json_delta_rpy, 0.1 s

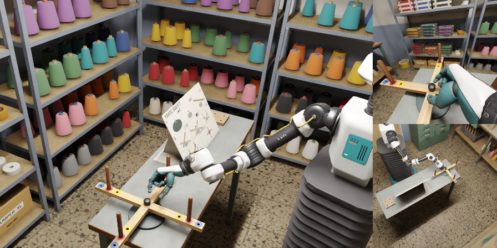R 573 -549 120, 67 3 -74, 16 -98 10, 22, tips 14 21 124, 15 72 126, 7 44 74, -10 40 66, -21 39 60. Base. Camera 1296 124 1044, -68 -52 -52, -63 77 6

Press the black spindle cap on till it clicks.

{"arm": {"grip": 0.22}}
